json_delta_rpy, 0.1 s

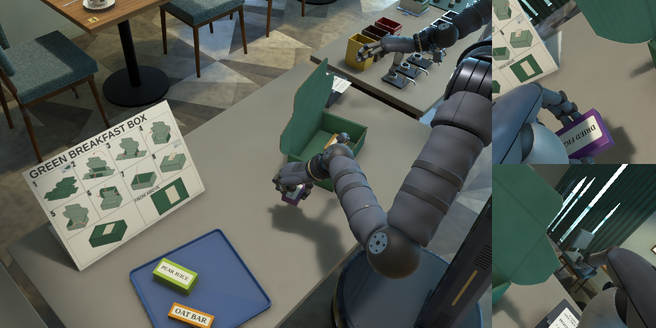R 405 -232 229, 43 20 -88, 79 38 48, 96, tips 16 -12 123, 24 105 124, 7 106 125, -10 40 66, -21 39 60. L 394 274 109, 0 0 -100, -99 -12 0, 42, tips 15 -17 124, 24 -74 126, 6 -74 125, -10 -42 56, -22 -42 51. Base. Camera 37 1020 1071, 39 -57 -72, -82 -57 0

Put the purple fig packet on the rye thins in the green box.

{"left": {"position": {"x": 1.7, "y": -22.2, "z": 0.6}, "rotation": {"roll": 0.0, "pitch": 0.0, "yaw": -0.4}, "grip": 0.29}}
